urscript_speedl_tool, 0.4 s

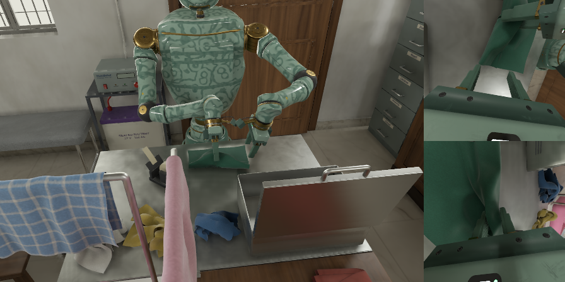R -6 732 885, 6 78 -63, 7 -63 -77, 26. L 123 675 871, -25 96 15, -8 -17 98, 59. Base. Camera 769, -2 59 81, 100 3 0

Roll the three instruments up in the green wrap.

speedl(in_tool([0.001, -0.007, -0.018, -0.58, 0.00, 0.01]), a=5) # right
rq_move(216) # right
speedl(in_tool([0.000, 0.000, 0.000, 0.00, 0.00, 0.00]), a=5) # left
rq_move(117) # left
set_base([0.000, 0.000, 0.000])
